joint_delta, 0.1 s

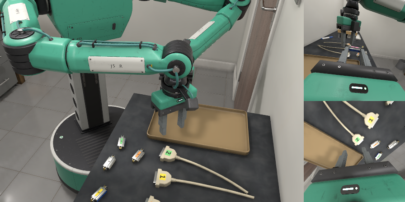R joints 88 9 -85 63 86 -93 -127, 709 -8 100, 0 1 -100, 0 -100 -1, 48. L joints 79 51 -106 122 -46 -34 -59, 590 64 132, 71 -71 0, -71 -71 0, 37. Torso joints 545. Camera 1162 -344 609, -69 41 -60, 50 86 2

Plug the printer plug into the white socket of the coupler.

R488488478458496528291500 L498500500499497500501463 T501
